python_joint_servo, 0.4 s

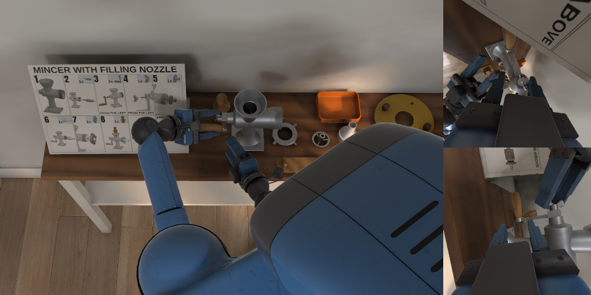R joints -41 -7 87 -76 -26 -1, 513 33 64, 93 24 -27, 29 -6 96, 45. L joints 5 14 85 57 -88 60, 567 73 136, 20 -83 -52, 80 -18 58, 50. Torso joints 696. Base. Camera -56 197 1424, 39 -9 -92, -21 -98 1
right.servo_j([-0.713, -0.126, 1.520, -1.320, -0.457, -0.018])
right.gripper.move(0.045)
left.servo_j([0.093, 0.250, 1.486, 1.003, -1.540, 1.040])
left.gripper.move(0.050)
torso.move(0.696)
base.move(0.000, 0.000, 0.000)

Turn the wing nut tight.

right.servo_j([-0.707, -0.118, 1.507, -1.325, -0.450, -0.013])
left.servo_j([0.096, 0.262, 1.462, 1.006, -1.536, 1.028])
